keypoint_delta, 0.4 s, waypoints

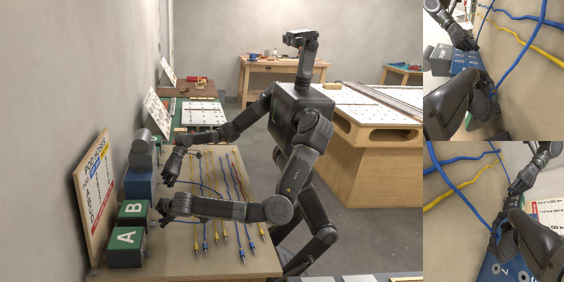R -179 750 1075, -51 86 -7, 13 0 -99, 3, tips 17 34 106, 22 58 108, 6 46 61, -10 44 55, -22 42 50. L -159 750 820, -53 85 -1, 2 0 -100, 3, tips 18 -34 106, 21 -58 108, 6 -46 61, -10 -44 54, -22 -43 50. Base. Camera 784, 2 43 90, 100 -5 0

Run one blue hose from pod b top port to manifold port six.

R499500500501500496500500504t501510496i499488492m500500501r500500501l500500500 L500500500501500504501500495t500491496i500511493m500500500r499500501l500500500 B500500500
